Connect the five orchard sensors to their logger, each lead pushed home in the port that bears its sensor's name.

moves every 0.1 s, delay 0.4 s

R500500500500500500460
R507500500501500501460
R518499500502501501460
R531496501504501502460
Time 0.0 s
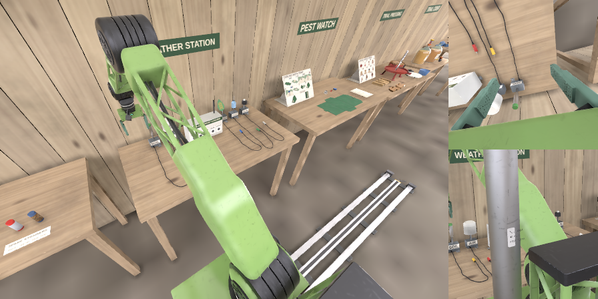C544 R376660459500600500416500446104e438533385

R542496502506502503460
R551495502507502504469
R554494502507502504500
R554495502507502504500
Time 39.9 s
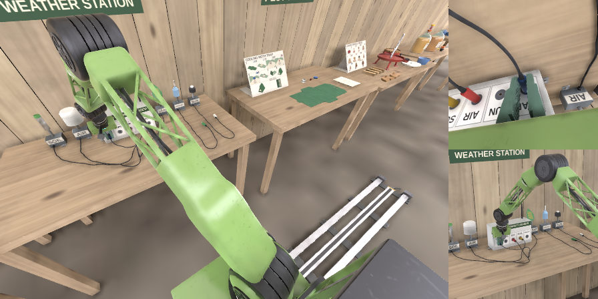C543 R343663445482595527416500446014e423531369

R500500500500500500500
hold
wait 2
R500500500500500500516
hold
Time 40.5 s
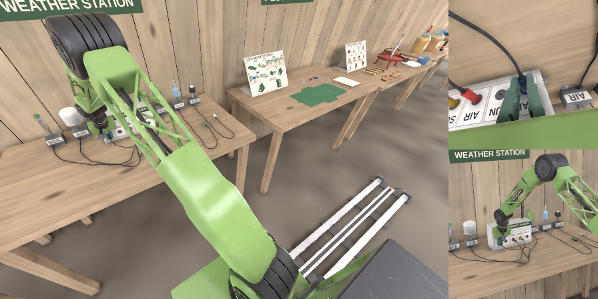C544 R343663445481594529416500446014e423530368

hold
hold
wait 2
R503489496
R507478493
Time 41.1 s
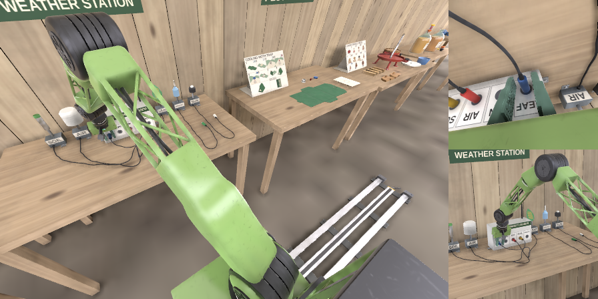C544 R343663445481594529416500446030e423530368

R515472493
R522478497
R531486503
R539496509500499499500
R546504514500498499500
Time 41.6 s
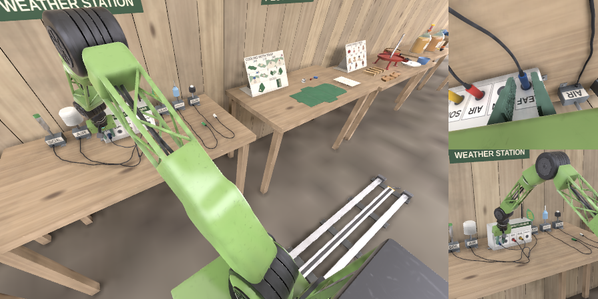C543 R345656443481594529416499446030e427524365

R551505517500498500500
R554505517500498500500
R554506517
R554506517499498500500
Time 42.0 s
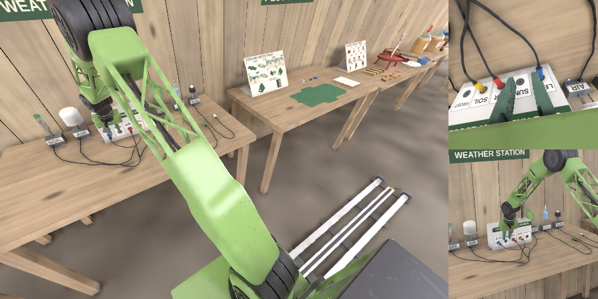C544 R357652444481594529416500446030e434519365

R554505518
R554506518500499500500
R553507517500498499500
R554506517
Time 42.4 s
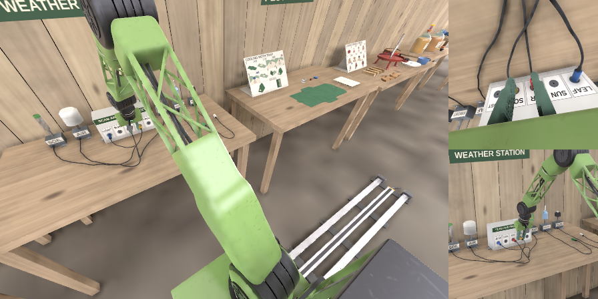C544 R380654451480594528417500444030e447514370

R554506517500499500500
R554505517500499500500
R554505517500498500500
R554506517
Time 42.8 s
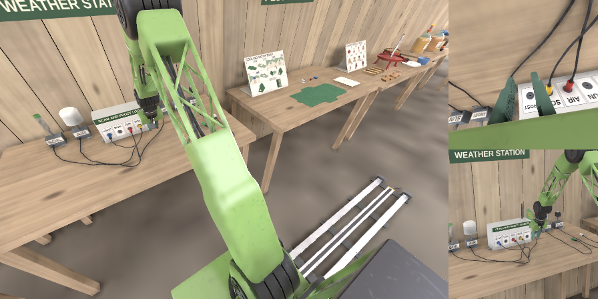C544 R406657460480594527419500441030e463511379

R553506517500498499500
R550506517
R545505515500499500500
R535504511
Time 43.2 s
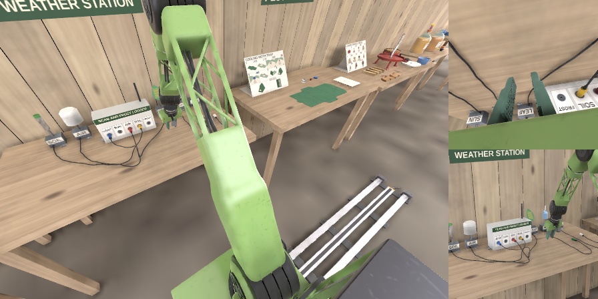C544 R426659466479594527421499439030e473510383

R524502507500499500500
R512501503
R504501501
hold
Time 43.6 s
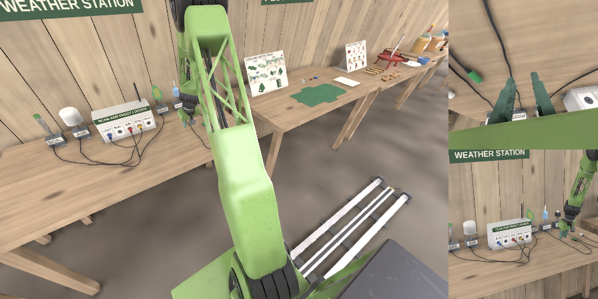C544 R450662473478594526422499438030e488511390

hold
B500499500
B500491500
B500477500
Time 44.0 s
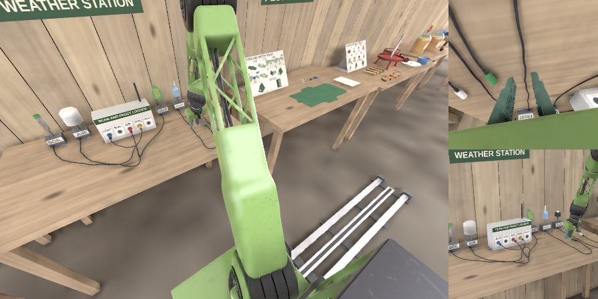C544 R454662475478594526422499437030e490511391

B500463500
B500457500
B500461500
B500474500
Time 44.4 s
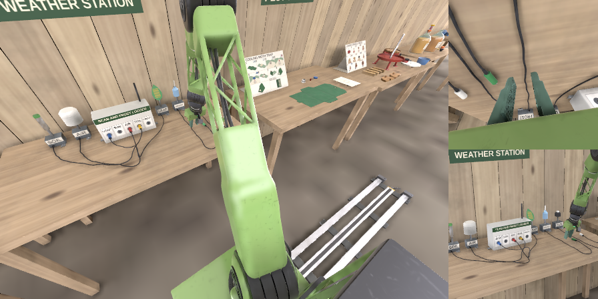C543 R454662475478594526422500437030e490511391

hold
hold
hold
hold
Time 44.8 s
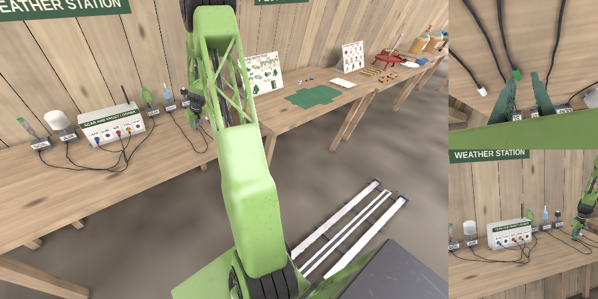C544 R454662475478594526422499437030e490511391

hold
hold
hold
hold
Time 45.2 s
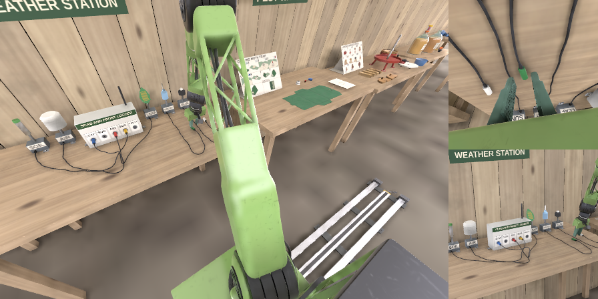C544 R454662475478594526422499437030e490511391

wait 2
R498507503500498500500
R497514507500497500500
R496519508
R496518506
R497515504
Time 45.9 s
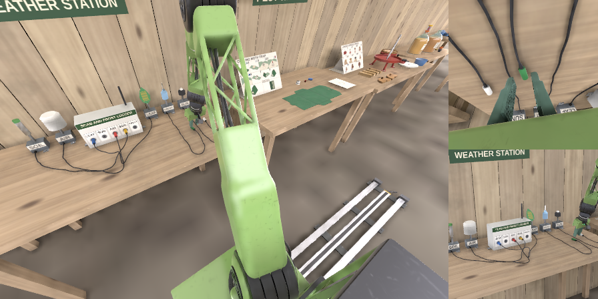C544 R454662475478594526423499437030e490511391

R498513503500499500491
R499507501
R499504500
hold
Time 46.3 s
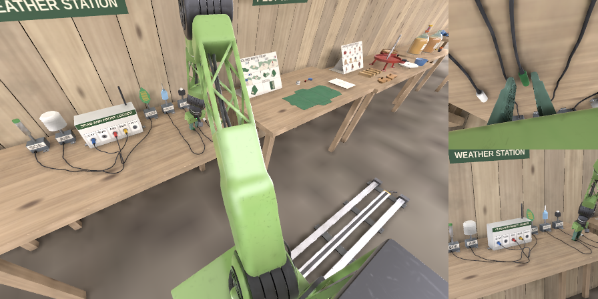C544 R453670478477594526424499435030e488516396

R500501500
hold
R500500500501500500479
hold
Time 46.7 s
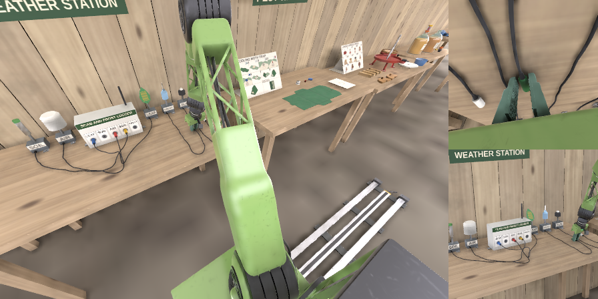C544 R452673478477594525425499434021e487519399

hold
hold
hold
hold
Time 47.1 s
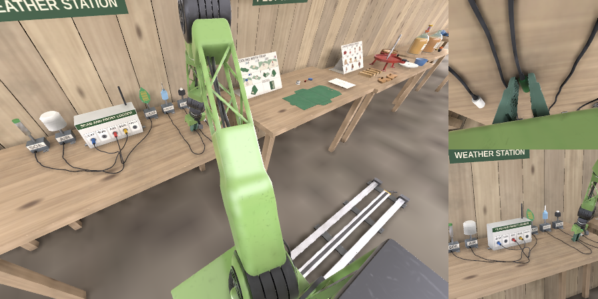C544 R452673478477594526425500434016e487519399

hold
hold
R500488500
R499476500
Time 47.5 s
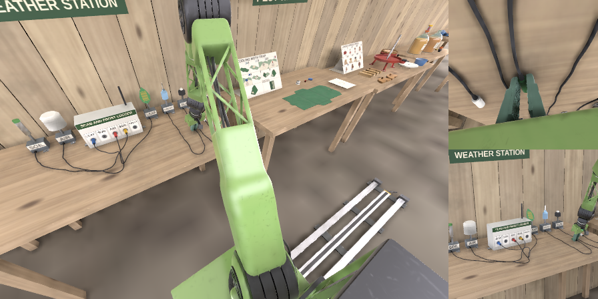C544 R452673478477594526425500434014e487519399

R493465497
R485465495
R471472490499502499500
R460484487499503500500
R450494485500503500500
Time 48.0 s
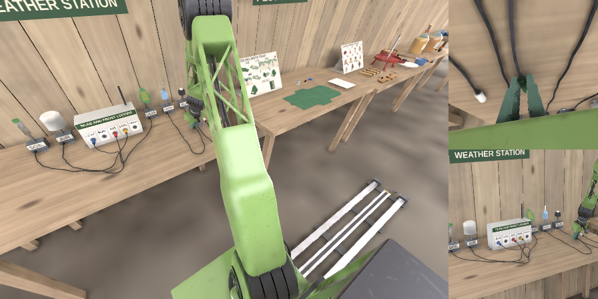C543 R452666478477594526425500434014e488514394

R448496483500503500500
R446498482500503500500
R446499482500503500500
R446498483500503501500
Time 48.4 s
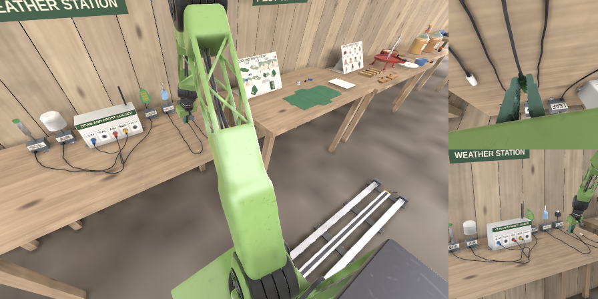C544 R438656474478594526423500437014e479510386

R446498483500503501500
R446499482500503500500
R447499482500503500500
R452500484500503500500
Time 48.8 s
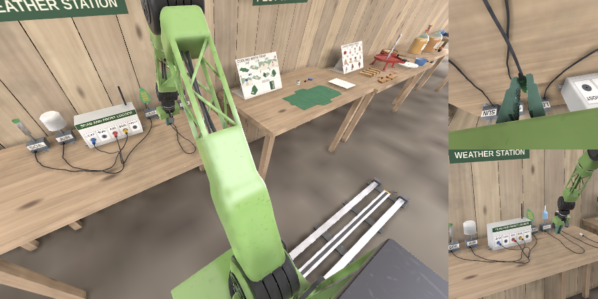C544 R418655467480594527420500440014e469511381

R458500487500503501500
R465507492
R473514496
R482519500500500500500
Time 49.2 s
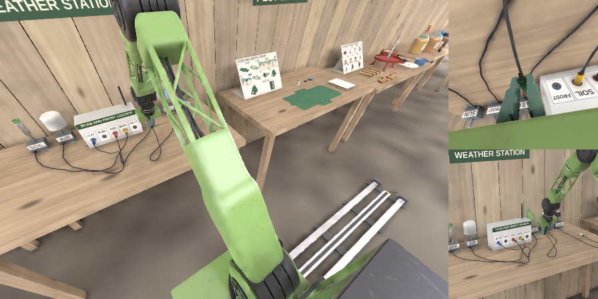C544 R395655460481594528417500444014e455513376

R490517502
R496510502
R499504501
hold
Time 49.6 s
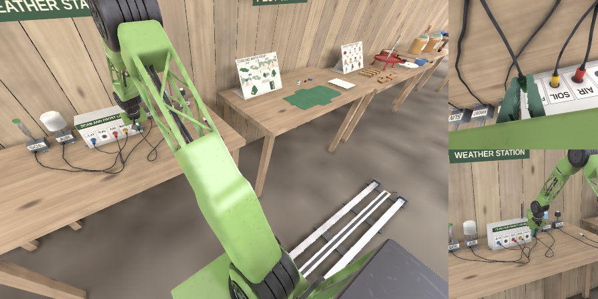C544 R379658456481594528416500446014e445518374

hold
hold
hold
R498500504
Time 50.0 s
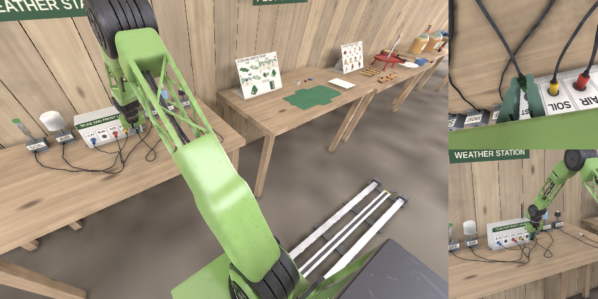C544 R376662456481594529416500446014e442522376

R495500507
R494500509
R495500508
R496500507
R496500506
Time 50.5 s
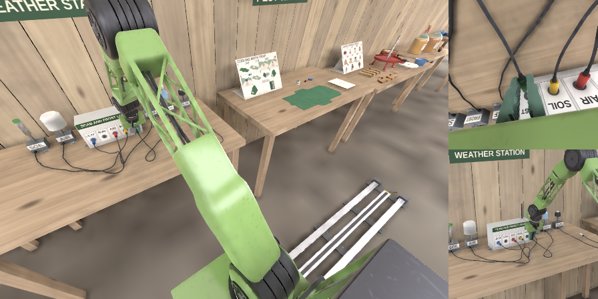C544 R376663458481594528416500446014e442523377

R497500505
R497500505
R497500506
R496501507501501500500
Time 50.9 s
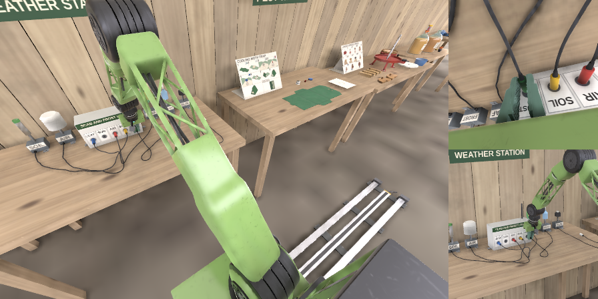C544 R374662461481594529416500446014e441524378

R495501508
R494501509
R495500509
hold
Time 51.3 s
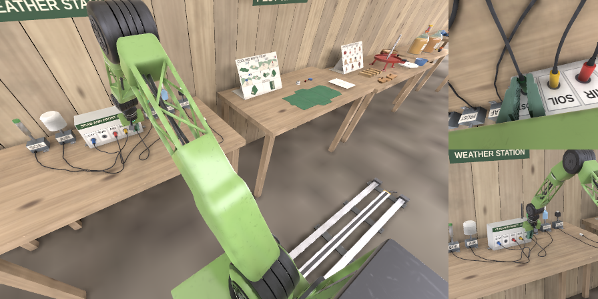C544 R373662462482594528416500446014e440525379

hold
R499500503
R501499500
R501499499
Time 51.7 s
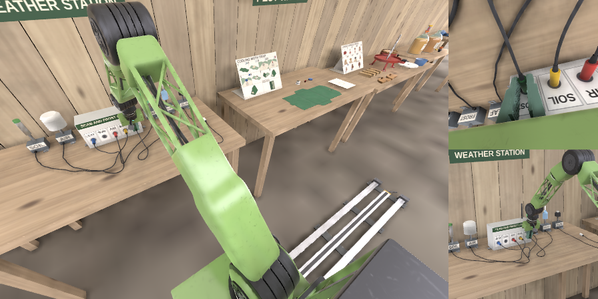C543 R372662463483594528416500446014e440526380

hold
R502499499
hold
hold
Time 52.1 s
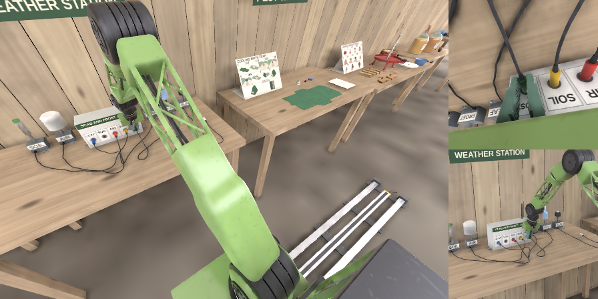C544 R372663463481594529416500446014e440526379

R500500500500500500500
hold
hold
hold
R500500500500500500516
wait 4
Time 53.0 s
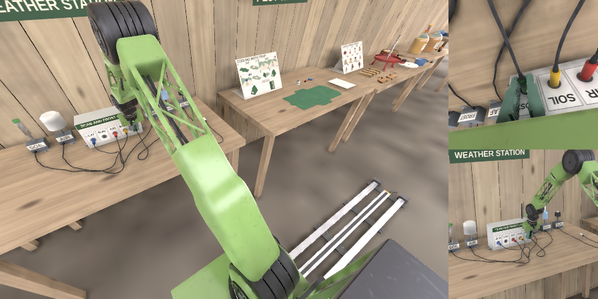C544 R372663463481594529416500446014e440526379

hold
R503490496
R506480493
R512473492
R518477496499500499500
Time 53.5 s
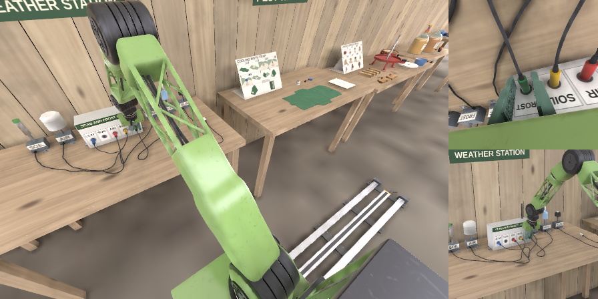C544 R372663463481594529416500446030e440526379

R526484503499501499500
R533494510500502500500
R540503516500502500500
R546505518500502500500
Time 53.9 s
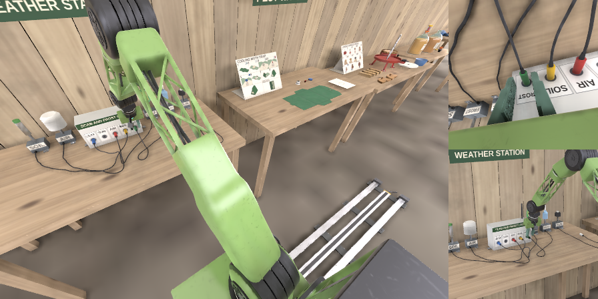C544 R375656461481594530416500446030e444520376

R548506520500502500500
R549506520500503500500
R549506521
R548506521500502499500
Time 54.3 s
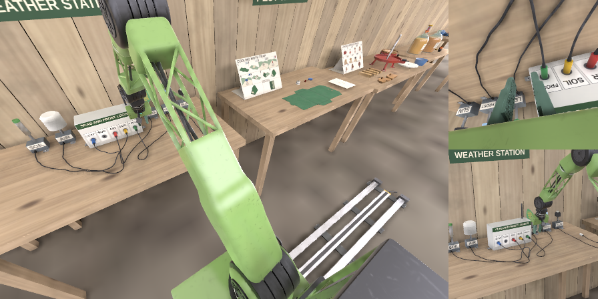C544 R388652464482594530415500448030e452516377

R548505520500503499500
R548505519500503500500
R549506520500502500500
R549506521500502500500
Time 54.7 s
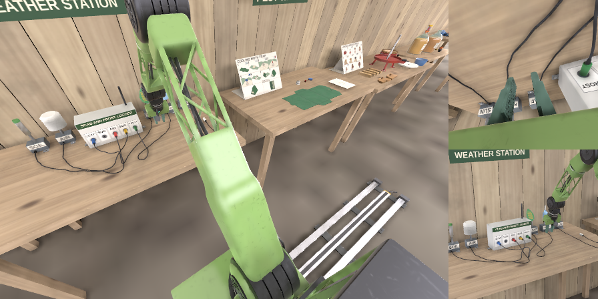C544 R409655473483594530413500451030e463515383

R548506521500502500500
R549505520500502500500
R549506520500503500500
R548506520500503499500
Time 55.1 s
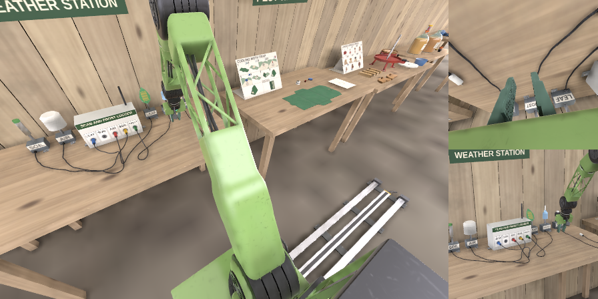C544 R430657481484594530411500454030e474515389

R544506518500502499500
R538505516500502500500
R529503512
R520502508
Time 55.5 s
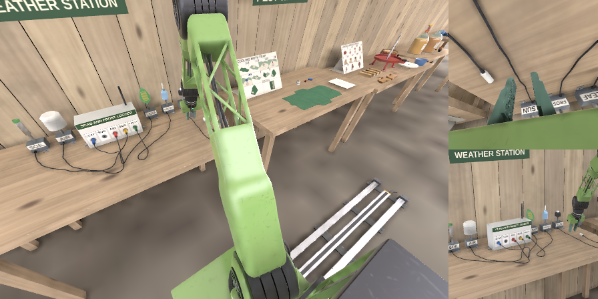C544 R451659490485594531410499457030e486516395

R510501504
hold
hold
hold
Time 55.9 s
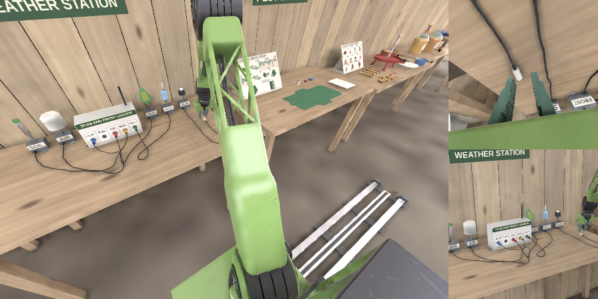C544 R468662497486594531409500459030e495518400

hold
R499507504500498500500
R498515508500496500500
R498520509500497500500
R498519507
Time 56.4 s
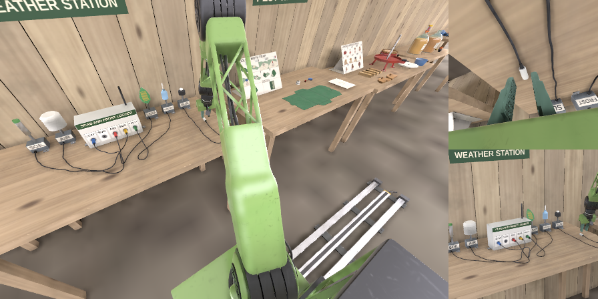C544 R470662498486594531409500460030e497518401

R498515505
R498513503500499500491
R499508501
R499505501
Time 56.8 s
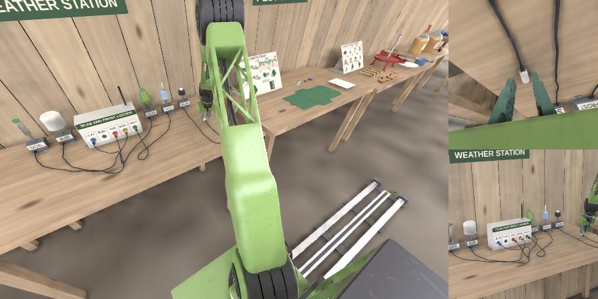C544 R470667500485594531410500456030e497522405

R500502500
hold
hold
R500500500500500500479
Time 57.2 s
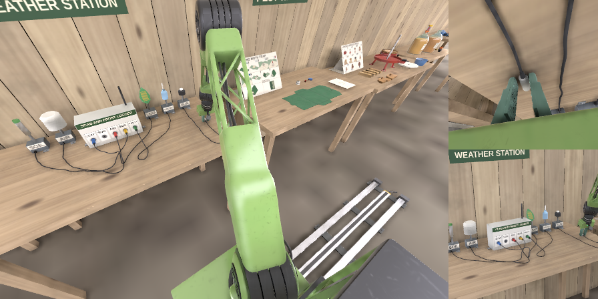C544 R469673502485594531411500455021e496527408

hold
hold
hold
hold
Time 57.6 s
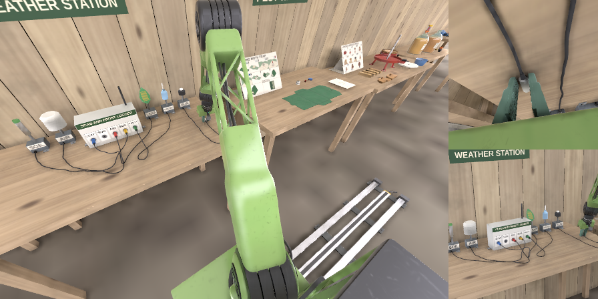C544 R469673502485594531411500455021e496527408

hold
hold
hold
R500489500
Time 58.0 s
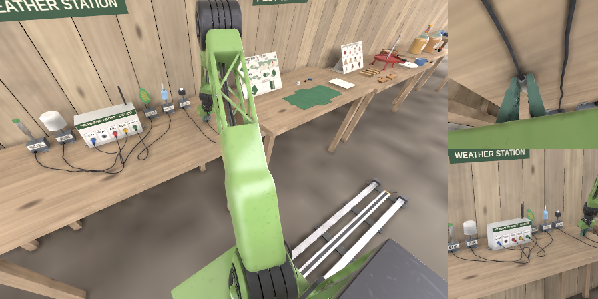C544 R469673502485594531411500455014e496527408

R499477500
R495466497
R488466493
R477472487
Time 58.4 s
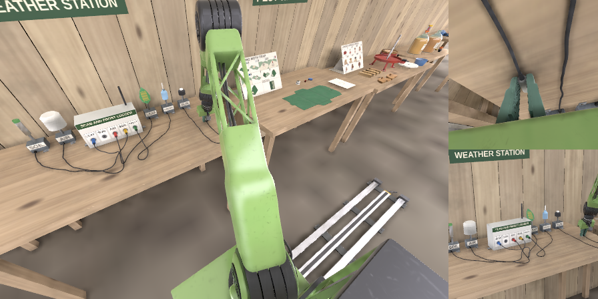C544 R469673502485594531411500455014e496527408

R466483481
R457493477500499500500
R454497475500498500500
R453499474
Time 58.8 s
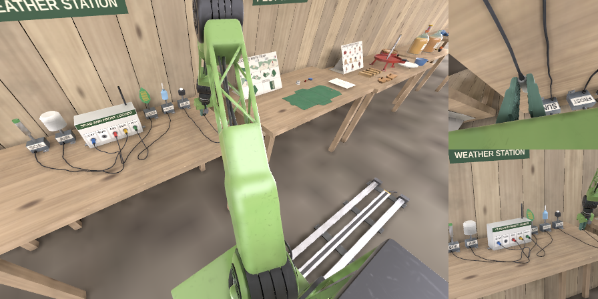C544 R465659500485594531411500455014e495520402

R453500473
R452499473500499500500
R452499474500498500500
R452499474
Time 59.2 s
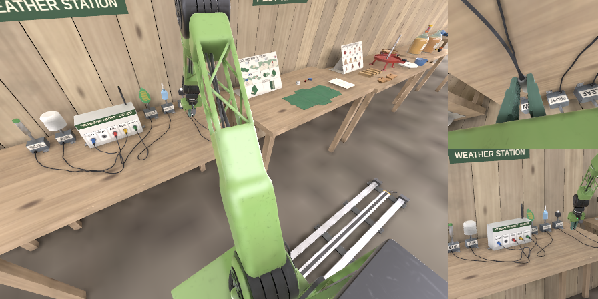C544 R445656489484594531411500454014e483515393

R453499474
R452499473499499500500
R452499473499498500500
R452499474
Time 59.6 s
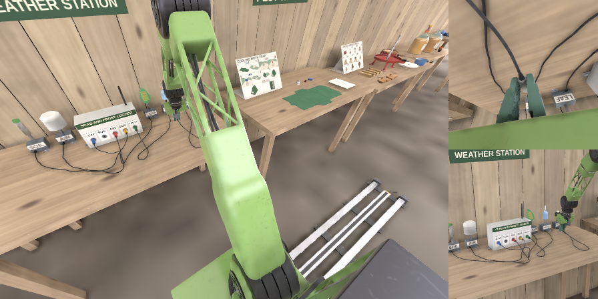C544 R424656477484594530412501452014e471514386

R453500474500499501500
R453500473500499501500
R453499473500498500500
R453499474
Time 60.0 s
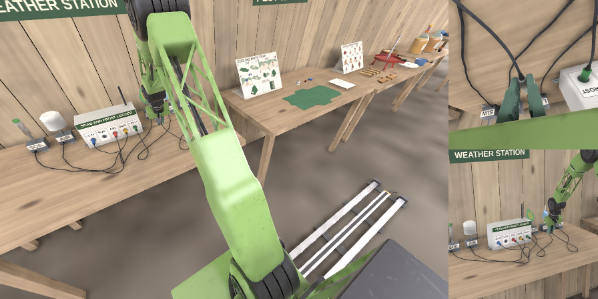C544 R406655467484594530413500451014e462514381

R452499474500499500500
R452499474500499501500
R453500473
R453500474500499500500
